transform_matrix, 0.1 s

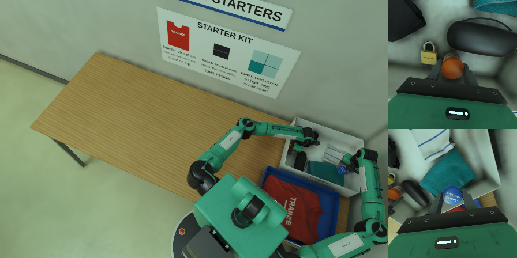R 768 -222 988, 1 2 -100, 8 -100 -2, 48. L 731 48 866, 0 0 -100, -91 -41 0, 51. Base. Camera -203 25 2303, 34 34 -88, 74 -67 3
right matrix: 0.997 0.083 0.008 0.768 0.082 -0.996 0.016 -0.222 0.009 -0.015 -1.000 0.988; gripper: 0.048
left matrix: 0.411 -0.912 0.001 0.731 -0.912 -0.411 -0.003 0.048 0.003 0.001 -1.000 0.866; gripper: 0.051
base: 0.000 0.000 0.000

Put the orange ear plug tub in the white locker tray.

right matrix: 0.997 0.082 0.008 0.768 0.082 -0.996 0.016 -0.222 0.009 -0.015 -1.000 0.988; gripper: 0.045
left matrix: 0.411 -0.911 0.001 0.732 -0.911 -0.411 -0.003 0.048 0.003 0.000 -1.000 0.864; gripper: 0.049
